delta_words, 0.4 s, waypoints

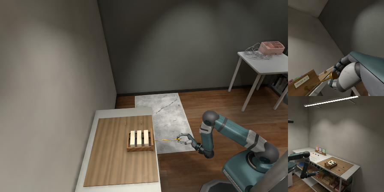R 216 1099 758, -100 6 1, 0 -29 96, 16, tips 15 30 124, 22 63 125, 4 60 125. Base. Camera 1129, -4 64 76, 100 5 0

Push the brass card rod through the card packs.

R left 136 near 8 tipaway 17 ccw 5 tipleft 2 close 15t502519494i499487496m501494498 B500500500
